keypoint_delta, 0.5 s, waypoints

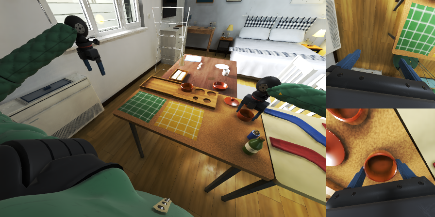R 516 497 465, 0 100 0, 59 -1 -81, 82. L -399 285 624, 0 100 0, 88 0 -48, 110. Base. Camera 525, 0 69 72, 100 0 0

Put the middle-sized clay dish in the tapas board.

R477472525507501493494501508 L500499499500501501500501500 B500500500
